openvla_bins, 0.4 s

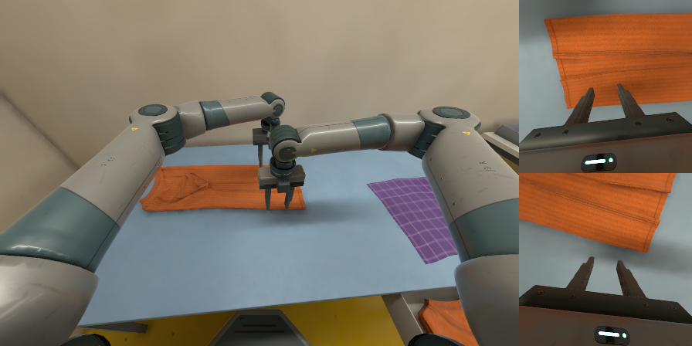R 62 111 602, 0 71 71, 99 -7 7, 55. L 39 -39 752, 0 71 71, -99 7 -7, 55. Base. Head 0 45. Camera 1419, 0 -70 -71

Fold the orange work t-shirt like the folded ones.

129 128 127 128 128 128 109 129 128 128 128 128 128 110 172 81 114 128 128
